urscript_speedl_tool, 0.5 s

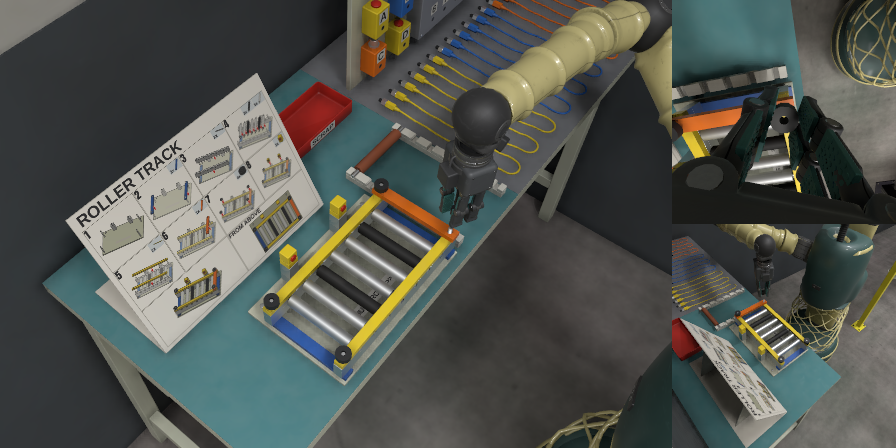R 215 1020 754, 0 100 0, 40 0 -92, 23. Base. Camera 1151, 0 82 58, 100 0 0

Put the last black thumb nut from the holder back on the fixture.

speedl(in_tool([-0.010, 0.002, 0.017, 0.00, 0.00, -0.09]), a=5)
rq_move(223)
set_base([0.000, 0.000, 0.000])
